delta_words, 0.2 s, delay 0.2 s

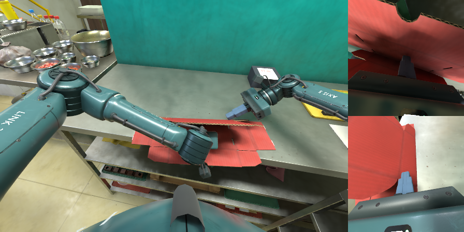R 211 379 397, -82 57 -10, -13 -2 99, 0. L 88 410 326, 20 69 69, -98 16 12, 0. Base. Head 4 44. Camera 428, 0 69 72, 100 0 0

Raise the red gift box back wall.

R right 3 up 3 away 24 tipnear 1 cw 1 tipleft 3 open 1 L left 1 down 6 near 1 tipnear 1 open 1 B500500500
